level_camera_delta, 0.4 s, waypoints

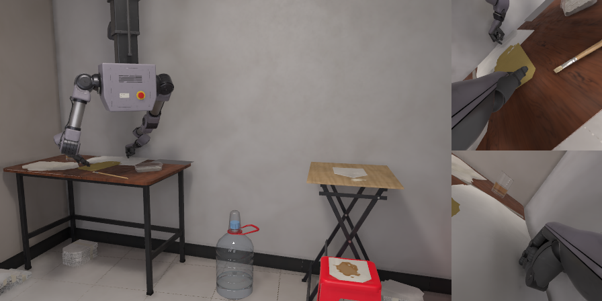R -746 515 2770, -27 95 16, -81 -31 49, 0, tips 21 44 80, 20 40 121, 5 44 74, -11 40 66, -27 38 60. L -953 509 2291, -4 100 -9, -43 -10 -90, 28, tips 56 -104 74, 30 -140 101, 5 -153 102, -20 -145 98, -44 -122 85. Base. Camera 1279, 0 17 99, 100 0 0

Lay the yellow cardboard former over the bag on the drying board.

R501503498500500500500t500500500i500498499m500500500r500500500l500500500 L502520504500500500499t498500500i500497496m500500500r500500500l500500500
